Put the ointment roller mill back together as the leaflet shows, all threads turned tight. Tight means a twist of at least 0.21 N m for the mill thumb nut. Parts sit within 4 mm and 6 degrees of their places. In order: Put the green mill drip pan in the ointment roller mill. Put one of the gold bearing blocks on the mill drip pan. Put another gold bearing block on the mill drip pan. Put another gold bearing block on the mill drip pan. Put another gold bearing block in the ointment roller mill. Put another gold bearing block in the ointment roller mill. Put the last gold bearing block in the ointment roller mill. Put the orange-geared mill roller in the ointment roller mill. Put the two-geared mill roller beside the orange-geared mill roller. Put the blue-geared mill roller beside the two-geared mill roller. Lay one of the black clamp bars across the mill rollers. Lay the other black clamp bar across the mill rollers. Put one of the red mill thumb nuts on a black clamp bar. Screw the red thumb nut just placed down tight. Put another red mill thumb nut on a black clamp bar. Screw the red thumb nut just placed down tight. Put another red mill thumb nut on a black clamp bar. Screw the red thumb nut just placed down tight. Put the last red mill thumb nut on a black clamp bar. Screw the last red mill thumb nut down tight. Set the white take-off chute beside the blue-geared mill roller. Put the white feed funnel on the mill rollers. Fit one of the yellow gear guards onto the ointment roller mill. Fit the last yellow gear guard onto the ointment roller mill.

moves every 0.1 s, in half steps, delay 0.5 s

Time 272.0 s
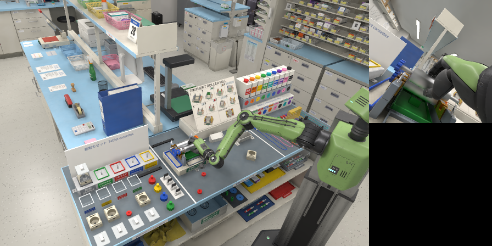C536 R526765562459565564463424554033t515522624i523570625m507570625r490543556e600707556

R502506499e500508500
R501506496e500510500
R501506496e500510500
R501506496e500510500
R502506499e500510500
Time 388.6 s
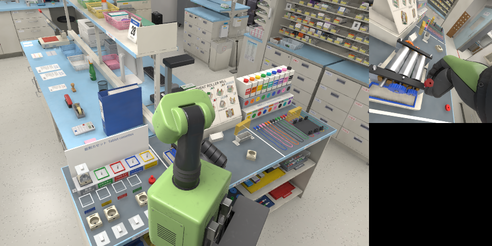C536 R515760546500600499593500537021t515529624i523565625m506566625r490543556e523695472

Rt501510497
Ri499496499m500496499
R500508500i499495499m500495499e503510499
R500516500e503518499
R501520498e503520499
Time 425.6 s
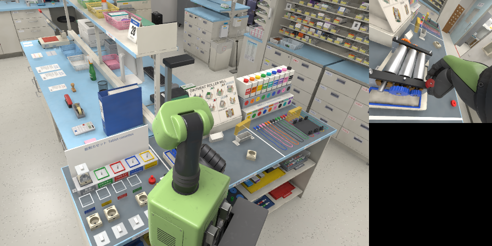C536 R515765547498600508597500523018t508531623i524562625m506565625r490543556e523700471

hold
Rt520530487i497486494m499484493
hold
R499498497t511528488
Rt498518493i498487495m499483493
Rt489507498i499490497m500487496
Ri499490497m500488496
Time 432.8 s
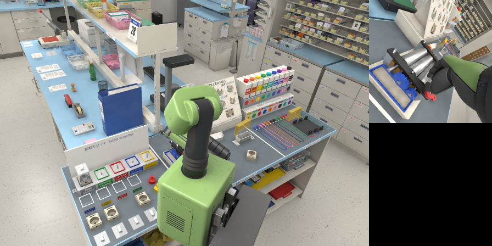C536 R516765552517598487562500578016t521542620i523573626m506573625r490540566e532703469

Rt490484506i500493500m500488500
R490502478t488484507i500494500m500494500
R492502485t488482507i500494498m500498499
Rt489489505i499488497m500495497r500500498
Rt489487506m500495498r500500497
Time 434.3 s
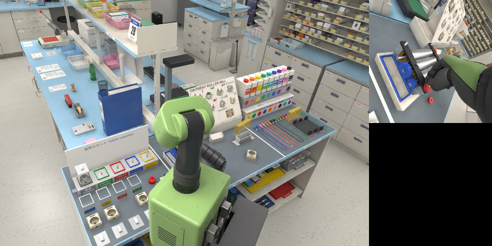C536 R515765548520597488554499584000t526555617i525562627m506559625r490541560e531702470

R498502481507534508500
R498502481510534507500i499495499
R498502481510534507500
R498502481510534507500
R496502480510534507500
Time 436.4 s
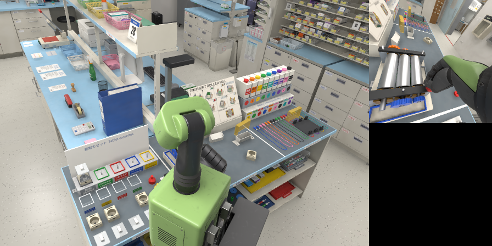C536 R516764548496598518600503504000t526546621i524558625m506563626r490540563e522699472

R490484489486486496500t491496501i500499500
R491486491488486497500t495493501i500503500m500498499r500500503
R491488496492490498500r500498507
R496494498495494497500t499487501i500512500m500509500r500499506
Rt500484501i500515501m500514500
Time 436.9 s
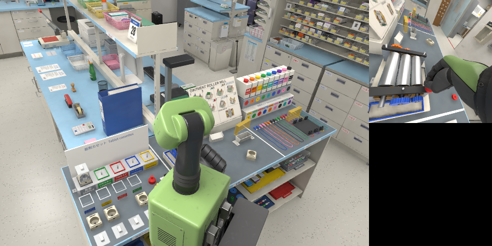C536 R516762548498599511599501512001t520542623i523555625m507561626r490541560e522698473

hold
R500500500500500500500i500507500
hold
hold
hold
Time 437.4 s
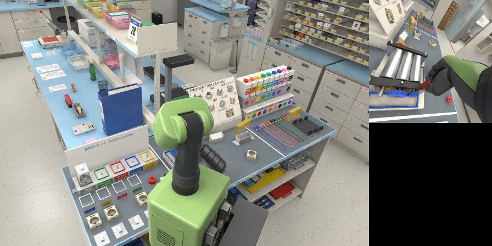C536 R514760546499600504598500520022t515529624i523565625m506565625r490540566e522698473

hold
hold
hold
hold
hold
hold
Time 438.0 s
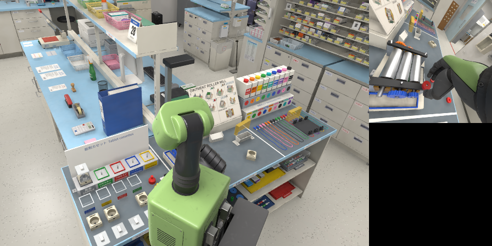C536 R515760546499600504598500520036t515521625i523572625m507572625r490540566e522698473

R501500498
hold
R500500500
R500500500
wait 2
R500504500500498500500
R500508500500494500500
R500514500500490500500
R500518500500488500500
R500518500500488500500
R498516499500488500500
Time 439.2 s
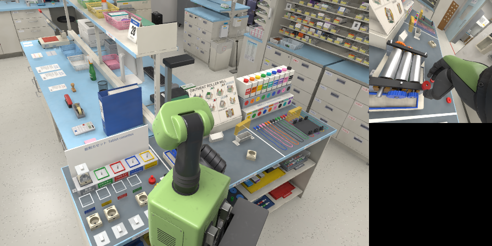C536 R515760546499600504598500520036t515521625i523572625m506572625r490540566e522698473

R498510499
hold
hold
R500500500496492498500
R499500502493484497500
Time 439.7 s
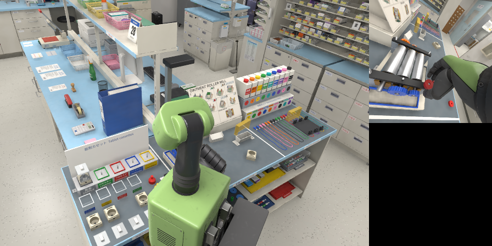C536 R515765546499600503595500530036t515521625i523572625m506572625r490540566e524700472

R499500502489476495500
R499500502487470494500
R499500502488466492500
R497500501488466492500
R497500501488466492500
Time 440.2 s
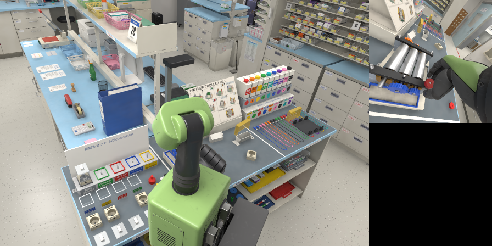C536 R515765546500600501593500536036t515521625i523572625m506572625r490540566e524700471

R497500501491464491500
R497500501491464491500
R497500501493466492500
R497500501493468490500
R497500501493470490500
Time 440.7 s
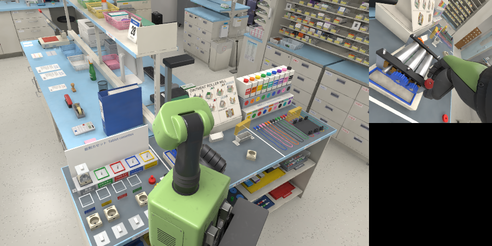C536 R515765546508599490578500562036t515521625i523572625m506572625r490540566e526701471

R497500501496482494500
R498500499
hold
R498500499500500500500t500506500i500497500m500496500
Rt500513500i500489500m500488500
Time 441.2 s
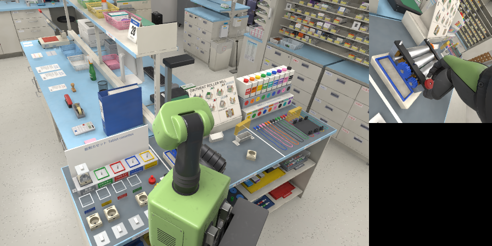C536 R515765546519597487555500583036t515521625i523572625m506572625r490540566e530703469

Rt500513500i500489500
Rt500505500m500493500
R500500500t501508497i500500499m499497498
Rt502520492i499495497m499492495r500500497
Rt503530487i498490496m499487493
Rt502522492i499493497m500490495r500500497
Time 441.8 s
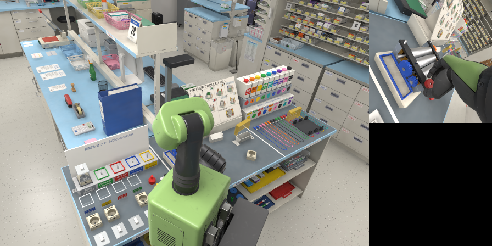C536 R514765546521597487553500585023t515528625i524566625m507566626r490540566e530703469

Rt501518494i499493498m500490496r500500497
hold
Rr500500497
R502498501501508503500t501521492i499492497m499489495r500501497
R502498501505516504500t502524491i499490497m499487495
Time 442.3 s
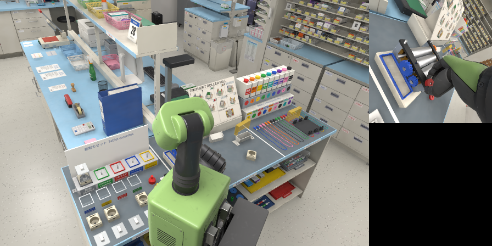C536 R514766546521597487553500585019t516531624i523564625m506565625r490540563e530703469

R502498501506524507500t502527489i498489497m499486494r500501497
R503498499507530508500i498490497
R504498500507534508500t504527489r500501498
R505498498507534508500t506527489
R504498495509534509500
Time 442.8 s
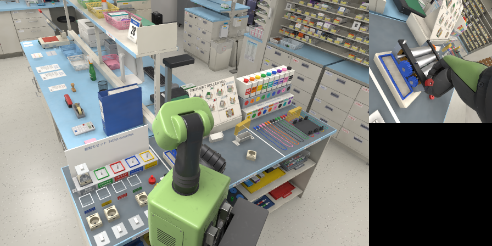C536 R514766546519597487556500583019t515531624i524563624m506565625r490541559e530703469

R504498495510534507500
R504498495510534507500t510528488i499493497m499484493r500501500
R504498495510534507500
R504496495513534506500t513527489i498492497
R504496495513534506500
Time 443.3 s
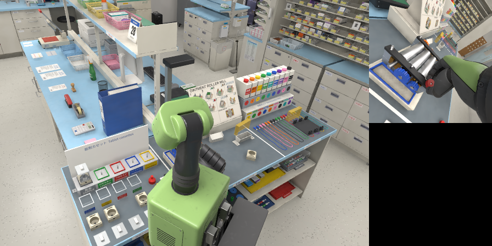C536 R514766547508599490576500565018t510531624i523561624m506566625r490542556e527701471

R505496494514534507500
R503496493514534507500t517527489
R504498491515534505500
R504498491515534505500
R504498491511532505500t519527489i497492497m500483493
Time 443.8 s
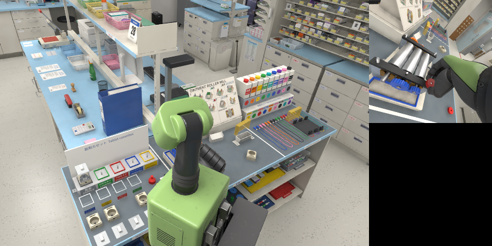C536 R514766547500600500592500540016t507532623i525561624m505566625r490543556e524700471

R503498493507526503500
R501498498505516503500t519527488i497488496m500485494
hold
hold
R500500500500500500500
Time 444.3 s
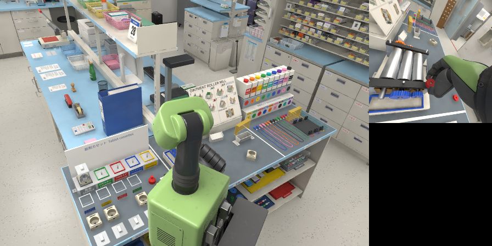C536 R515765546497599514599502511017t508532623i524563624m505565624r490543556e523700471

Rt520528488
hold
Ri496486495m499486494
Rt514524490i497488495m499489495
Rt507510497i498494498m500496498
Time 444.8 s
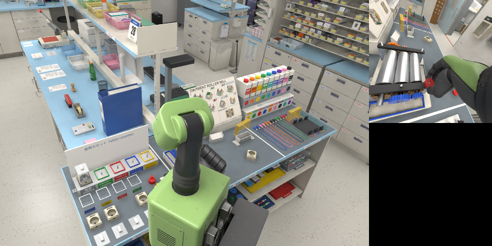C536 R515765546497599517600502505017t509532623i524564625m506565624r490543556e522700471

Rt499499500i500499500m501502501
Rt500498500i500501500m501504501
Rt500497500i500503500m501505501
Rt501497500i500504500m501505500
Rt504491500i500507500m500508500r500498504
Rt505492501i500504501m500506501r500499505
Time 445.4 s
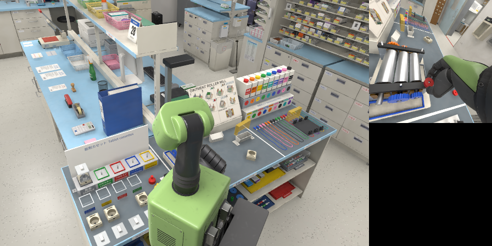C536 R515766545497599516600502505017t511532623i524565625m505563623r490543556e522700471

Rt504494501m500502501r500499505
Rt502498501i499500500r500499505
Rr500499505
Rt501501500r500499504
hold
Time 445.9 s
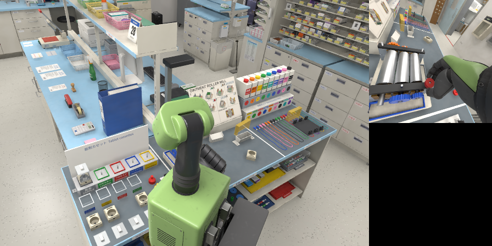C536 R515766546497599517600503504032t511525623i524571625m506572624r490542558e522700471

Rr500499501
hold
hold
R500498500498494499500
R499498502495488497500
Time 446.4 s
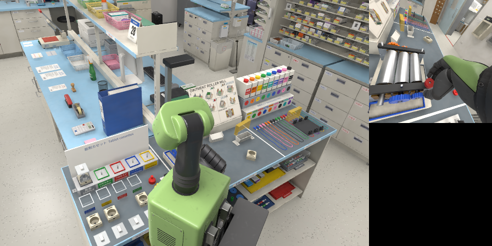C536 R515766546497599517600503504036t514521624i524572625m506572625r490541565e522700471

R500498504491478496500
R498498504486472496500
R499498502485470495500
R498500504485468495500
R498500504486468493500
R499500502486468493500
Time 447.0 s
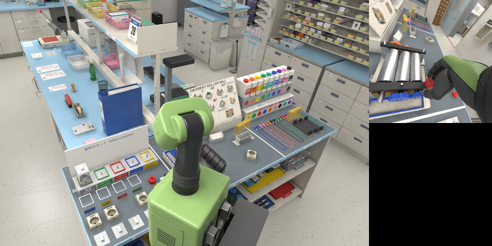C536 R515765546497599513599501513036t515521624i524572625m506572625r490540566e523700471

R499500502487468494500
R497500501488468492500
R497500501490468493500
R497500501490466493500
R497500501491466491500
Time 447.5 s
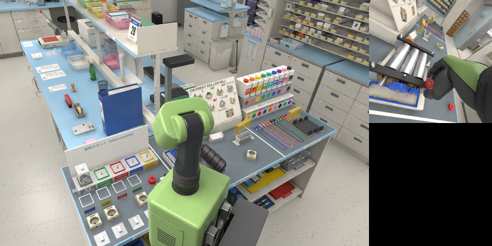C536 R515765546501600498591500541036t515521624i524572625m506572625r490540566e524700472

R497500501491468491500
R497500501493468492500
R497500501493470492500
R498500499496480494500
R500500500499492497500
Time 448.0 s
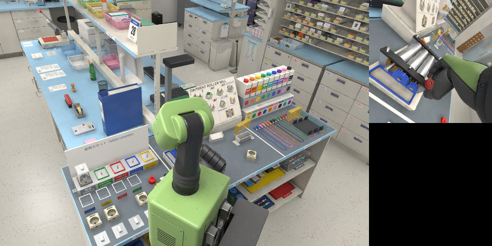C536 R515765546510599490574500567036t515521624i524572625m506572625r490540566e527701470

R500500500
Rt500502500i500498500m500498500
R498500499500500500500t500511500i500490500m500489500
Rt500512500i500489500m500488500
Rt500511500i500489500m500489500
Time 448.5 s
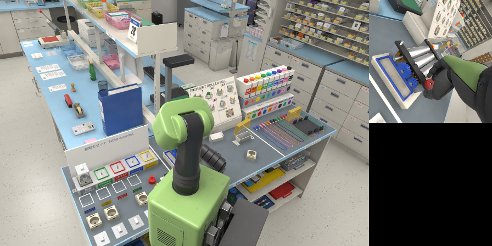C536 R515765546518598488559500581036t515521624i524572625m506572625r490540566e530702469

Rt501504498i500500499m500498498
Rt502516494i499496497m500493495r500500498
Rt503527489i498491496m499488493r500500497
Rt503527489i498488496m499486494
Rt502522492i498490497m499487495r500500497
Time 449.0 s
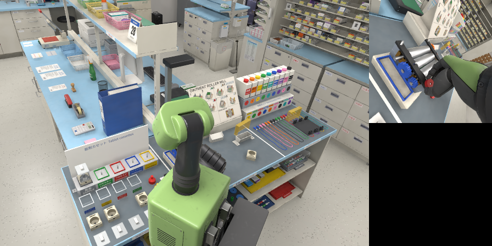C536 R515765547518598488559500581021t515529625i524564626m506565626r490540566e530702469

Rt501518494i499491498m500488496r500500497
hold
R500498500502506501500r500500497
R500498500503514504500
R502498501504522506500i498492497r500501497
R503498499507528508500
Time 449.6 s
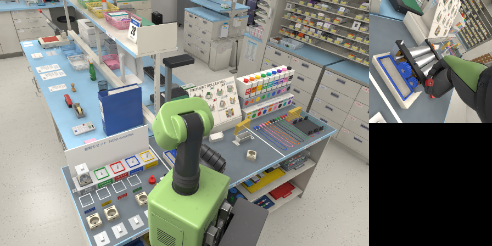C536 R514766546518598488559500581018t515531623i523563624m506565625r490540562e530703469

R501498498509532509500t503522492i498492497m499487495r500501498
R504498497509534509500t505525491i498491497m499486494r500501499
R502498496507534508500t507528489i498490497m499484493
R503498495510532507500r500501499
R503498495510532507500t510528489m498483493r500501499
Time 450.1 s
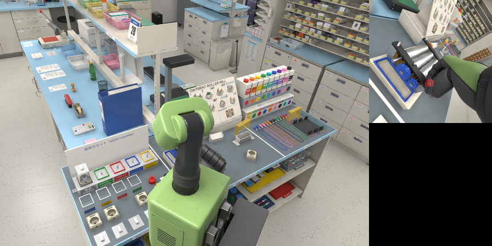C536 R514765547513598488568500574018t514530624i524562625m507565625r490541558e528702470

R503498493510534507500
R502498492513534506500
R502498490513534506500t514528489m498482492
R502498492514532507500
R502498492515532505500
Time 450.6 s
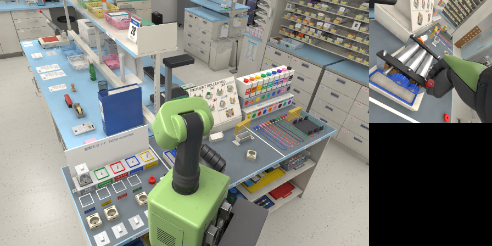C536 R514765547503600495586500551018t509531623i523560624m508566625r490542556e525700471

R502498490514530504500t517527489i498491496
R502498490509526504500
R502498492505516503500
Rt519527489m501481492
R502498492500504500500
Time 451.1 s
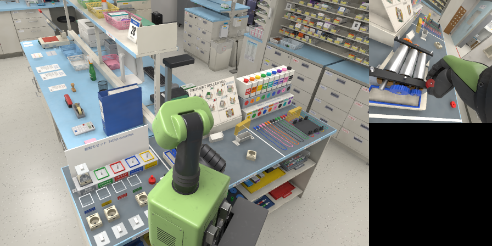C536 R514765547497600507597501525016t507532623i524560625m505566625r490543556e523700471

Rt521527489i496490496
R501498498500500500500
hold
Rt522528488i496489495m498480491
hold
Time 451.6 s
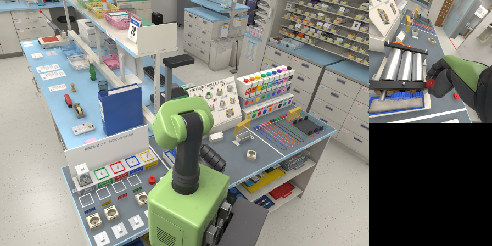C536 R514765547496599514599502512016t507533622i525560624m506567625r490543556e523700471

R501498498500500500500
R501498498
Rt507525489i496488495m500478491
Rt490510496i498492497m501485495
hold
